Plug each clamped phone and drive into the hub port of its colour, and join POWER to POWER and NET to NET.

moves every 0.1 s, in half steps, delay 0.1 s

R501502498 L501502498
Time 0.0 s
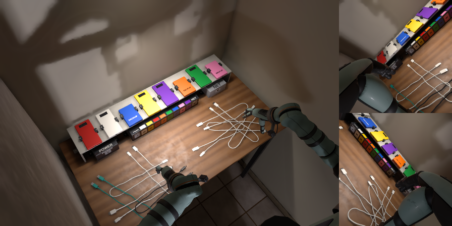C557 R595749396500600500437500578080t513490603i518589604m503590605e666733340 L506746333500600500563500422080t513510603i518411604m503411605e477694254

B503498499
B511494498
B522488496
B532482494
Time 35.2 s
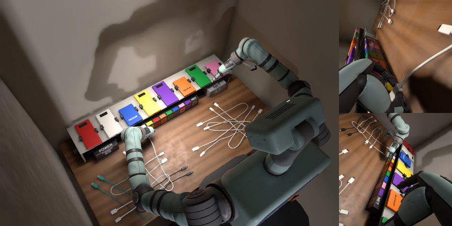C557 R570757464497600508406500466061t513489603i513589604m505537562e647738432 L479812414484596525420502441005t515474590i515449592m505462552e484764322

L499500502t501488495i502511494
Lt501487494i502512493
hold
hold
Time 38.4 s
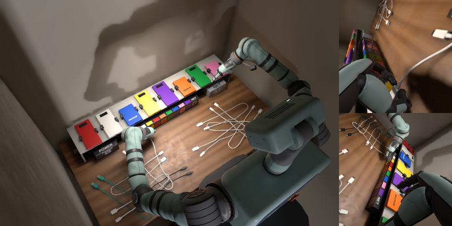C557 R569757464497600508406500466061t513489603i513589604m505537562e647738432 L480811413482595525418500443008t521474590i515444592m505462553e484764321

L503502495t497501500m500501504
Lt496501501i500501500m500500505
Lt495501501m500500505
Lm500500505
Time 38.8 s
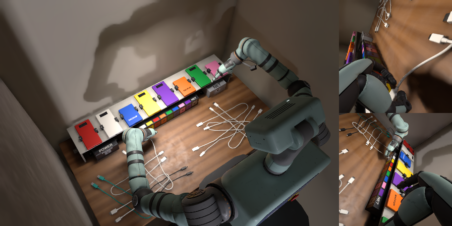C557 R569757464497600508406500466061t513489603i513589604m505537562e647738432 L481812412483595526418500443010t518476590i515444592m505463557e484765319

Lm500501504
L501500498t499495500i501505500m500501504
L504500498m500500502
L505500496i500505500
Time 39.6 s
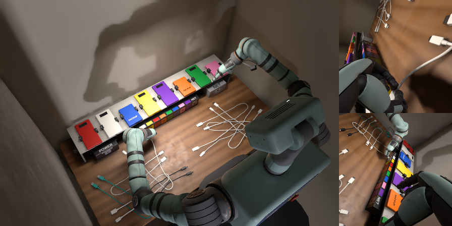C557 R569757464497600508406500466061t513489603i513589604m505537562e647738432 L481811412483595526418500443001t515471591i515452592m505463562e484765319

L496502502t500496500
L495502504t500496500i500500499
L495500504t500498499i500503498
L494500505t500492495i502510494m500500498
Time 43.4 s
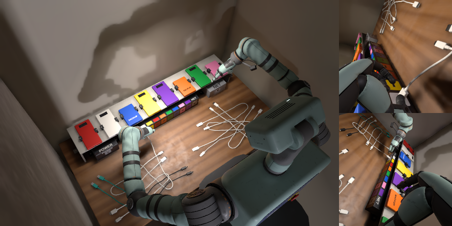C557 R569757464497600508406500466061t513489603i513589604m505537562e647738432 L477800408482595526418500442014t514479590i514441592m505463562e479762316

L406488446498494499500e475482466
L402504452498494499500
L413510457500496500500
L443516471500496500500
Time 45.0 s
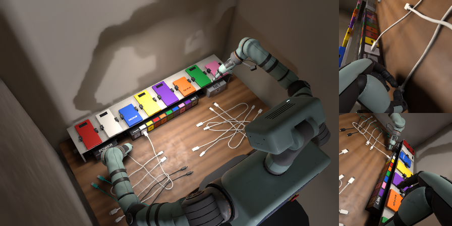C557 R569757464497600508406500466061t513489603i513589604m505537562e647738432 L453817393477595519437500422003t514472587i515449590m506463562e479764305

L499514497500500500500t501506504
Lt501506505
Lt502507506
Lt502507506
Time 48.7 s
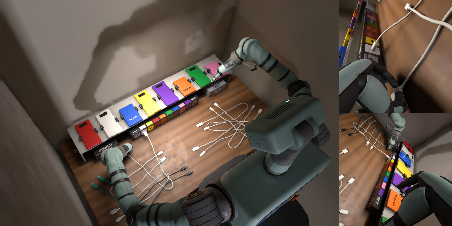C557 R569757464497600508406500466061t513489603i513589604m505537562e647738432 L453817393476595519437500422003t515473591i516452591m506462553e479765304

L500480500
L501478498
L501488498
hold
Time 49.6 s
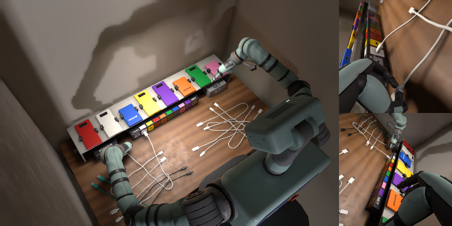C557 R569757464497600508406500466061t513489603i513589604m505537562e647738432 L454813392476595519437500422003t515473591i516452591m506462553e478764302

L519432494500524500500t500494498i501507496
L510428517500528500500t500492497i501508494
L500436532500528500500t500491497i502509494
L497462529500524500500t500491496i501507495
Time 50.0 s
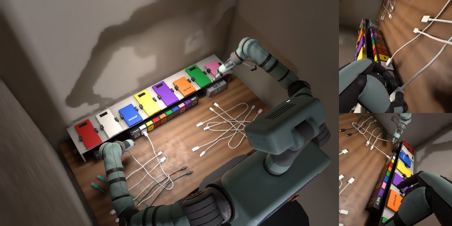C557 R569757464497600508406500466061t513489603i513589604m505537562e647738432 L457800392479595523426500433003t514474591i516453590m506462553e473759301

L496486519501518498500t500493496i500503499
L497498508t500492496i499500502
Lt501494497i499499504
L501500498t501495498i500501502
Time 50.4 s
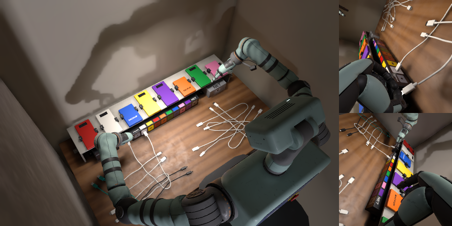C557 R569757464497600508406500466061t513489603i513589604m505537562e647738432 L456795397483595526417500444000t514469589i517458587m506462553e471755308

Lt500500502i499497504m500501510
Lt500497502i500501503
Li500501502
Lt501500500i499500500m500500502
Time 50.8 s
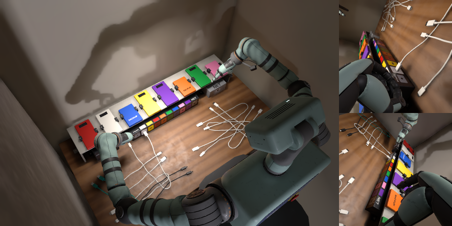C557 R569757464497600508406500466061t513489603i513589604m505537562e647738432 L456795397483595526417500444000t514467590i516455591m506464560e471755308

L502492497t501502499i500498499m500500501
L503480495t500506500i499494500
L508470488t500509500i499490500
L516460480t500509500i499491500
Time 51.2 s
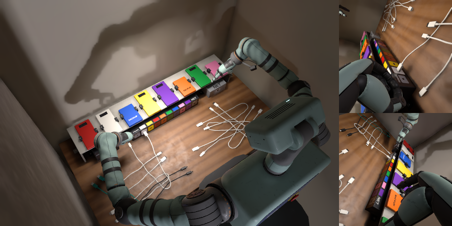C557 R569757464497600508406500466061t513489603i513589604m505537562e647738432 L456792396483595526418500443000t515468591i516454591m506464562e470754307

L515464479
L511478483t500503500
L508490491
hold
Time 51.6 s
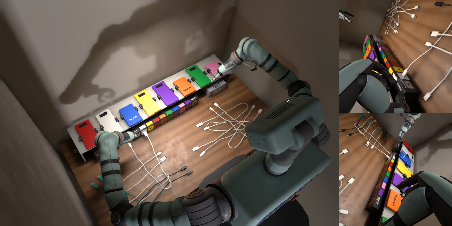C557 R569757464497600508406500466061t513489603i513589604m505537562e647738432 L459785393483595526418500443009t515476591i515445591m506464563e468752302

hold
hold
hold
L508506488
L513514487500502500500
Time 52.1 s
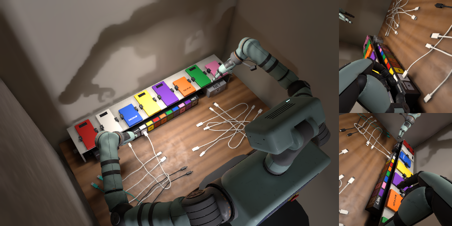C557 R569757464497600508406500466061t513489603i513589604m505537562e647738432 L460785392483595526418500443010t515477591i515445591m506464563e467752302

L501532516
L486548549500504500500
L481554560
L481552553499502502500
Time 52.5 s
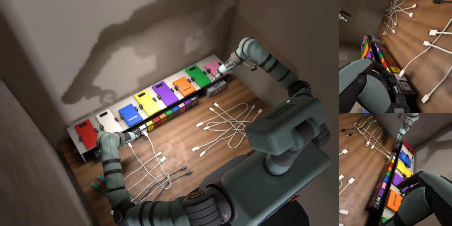C557 R569757463497600508406500466061t513489603i513589604m505537562e647738432 L460791396484595526416501445010t515477591i515445591m506464563e470754307

L489540531501502503500
L498526511
L502514501
hold
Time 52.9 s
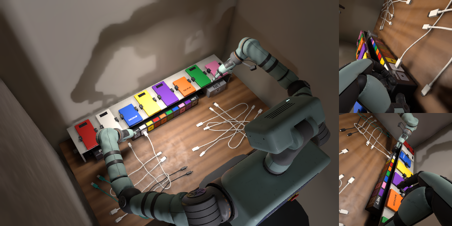C557 R569757464497600508406500466061t513489603i513589604m505537562e647738432 L457800404484595526416500446010t515477591i515445591m506464563e473755317

L500502500
hold
L501506498500502500500
L505532496500504500500
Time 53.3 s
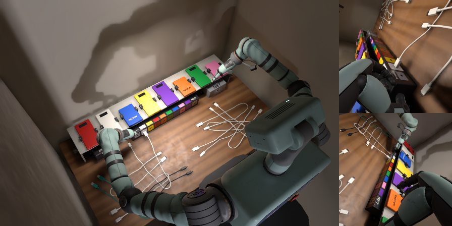C557 R569757464497600508406500466061t513489603i513589604m505537562e647738432 L457800404483595526416500446010t515477591i515445591m506464563e473755317

L508558496500506500500
L508568496500506500500
L508564496500506500500
L506548495
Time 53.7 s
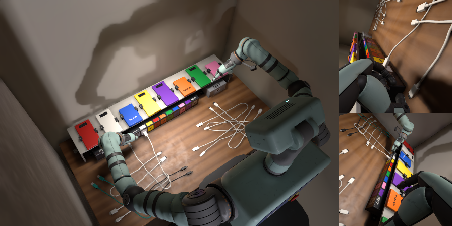C557 R569757464497600508406500466061t513489603i513589604m505537562e647738432 L458811404485595527414500450010t515477591i515445591m506464563e476757320

L504530498
L501518498
L501512498
hold
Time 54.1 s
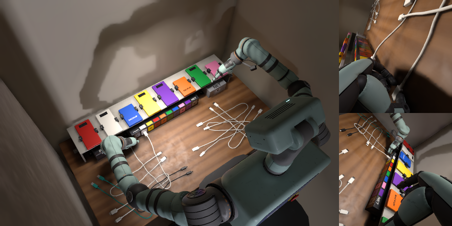C557 R569757464497600508406500466061t513489603i513589604m505537562e647738432 L459818403485595527413500451010t515477591i515445591m506464563e479759322

hold
hold
Lt500495500i500504501
hold
hold
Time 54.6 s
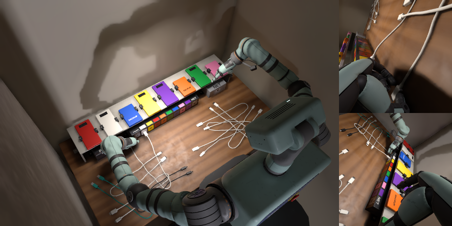C557 R570757464497600508406500466061t513489603i513589604m505537562e647738432 L459818403485595527413500451009t514476590i515445591m506464563e479759322

Li500504501
Li500504501
Lt500503500i500502501
Lt501499499i501503499m500500499
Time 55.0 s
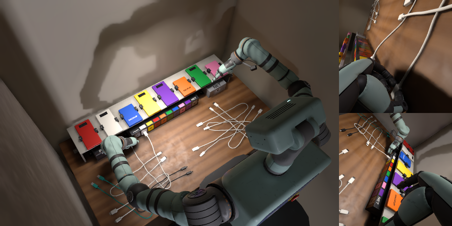C557 R570757464497600508406500466061t513489603i513589604m505537562e647738432 L459818404485595527413500451003t514472590i515449591m506464563e479759323

Lt501493496i501507496m500500497
Lt502488494i502510494
Lt502490495m500500497
L499502497t502489495i502511495m500500497
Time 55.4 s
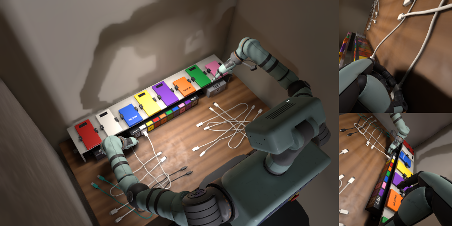C557 R570757464497600508406500466061t513489603i513589604m505537562e647738432 L459819404485595527413500451002t514472589i515451590m506463560e479759323

L499496497
L499486497t501488495m500500497
L501474498t500492497i501508497
L501474498t500495498i501504498m500500497
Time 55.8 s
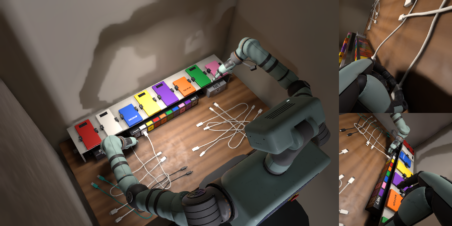C557 R569757464497600508406500466061t513489603i513589604m505537562e647738432 L459817403485595527413500451002t515472590i515451591m506463557e478759322

hold
L500498500m500500498
Lm500499498
Lt501494498i501506498
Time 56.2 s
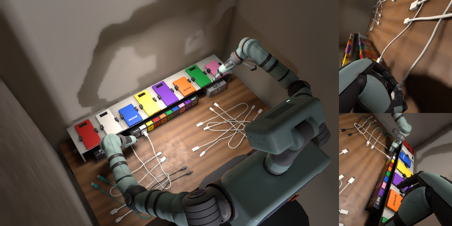C557 R569757464497600508406500466061t513489603i513589604m505537562e647738432 L459814403485595527413500451002t514472590i516451591m506463554e477758320

hold
L507498490
L516490477
L519474462500498500500
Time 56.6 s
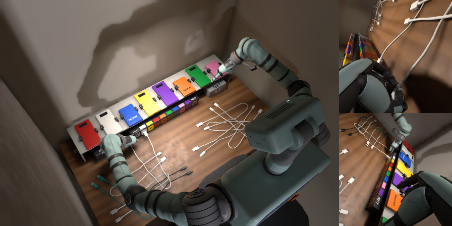C557 R569757464497600508406500466061t513489603i513589604m505537562e647738432 L459813403485595527413500451003t514472591i516451592m506462553e477759319

L522452447500496500500t501493497i501506497
L509434458500494500500t501492496i501507496
L482426488501492498500t501491496i501509495
L466440511501492498500t501489495i501510494
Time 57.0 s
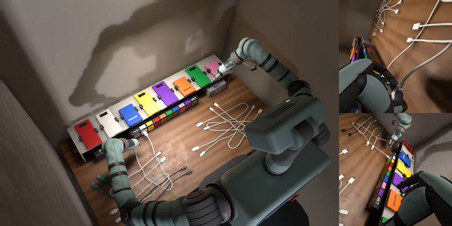C557 R569757464497600508406500466061t513489603i513589604m505537562e647738432 L463803394483595526414499448002t514472590i516451592m506462553e474759305

L472470517498492499500t502488494i502511493
L483490510t502487493i503512493
L495498504
hold
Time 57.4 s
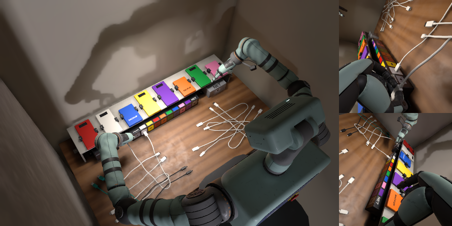C557 R569757464497600508406500466061t513489603i513589604m505537562e647738432 L457795397483595525417500444002t515472591i515451592m506462553e470754308

hold
hold
hold
hold
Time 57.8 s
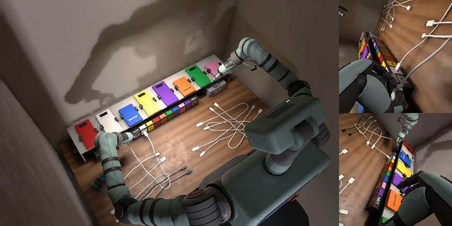C557 R569757464497600508406500466061t513489603i513589604m505537562e647738432 L456795397483595525417500444002t515472591i515451592m506462553e470754308

L486500503498500496500
L469500506496502492500
L466500511495504494500
L468500515495504494500t500491495i502509495
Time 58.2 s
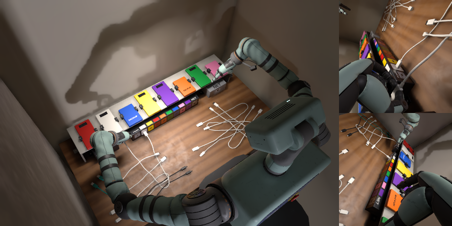C557 R569757464497600508406500466061t513489603i513589604m505537562e647738432 L452795398487596523417502445002t515472591i515451592m506462553e469752312

L479500513496502495500t500492496i502507496
L492500509497502498500t500494497i501506497
L498500503
hold
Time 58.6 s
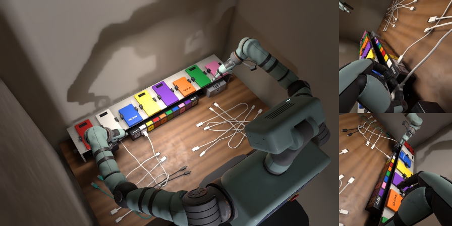C557 R569757464497600508406500466061t513489603i513589604m505537562e647738432 L448794401490597521416503447002t515472590i516451592m506462553e469748320

hold
hold
hold
L497500501
L494500501
